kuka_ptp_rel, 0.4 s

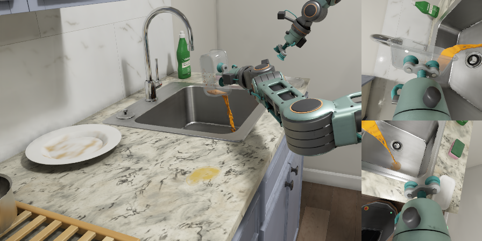R joints 145 36 39 115 49 3 126, 592 -278 1075, 61 -3 -79, 44 -81 38, 40. L joints 75 24 99 91 1 37 -10, 726 -24 1054, 86 -50 -11, -11 2 -99, 0. Torso joints 646. Camera 333 1026 1340, 44 -82 -37, -89 -45 -7

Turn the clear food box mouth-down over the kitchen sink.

R: PTP_REL {A1 -0.08, A2 -0.06, A3 0.00, A4 -0.03, A5 -0.02, A6 0.03, A7 0.03}
L: PTP_REL {A1 9.47, A2 -0.09, A3 -10.88, A4 0.01, A5 2.07, A6 1.17, A7 -20.89}
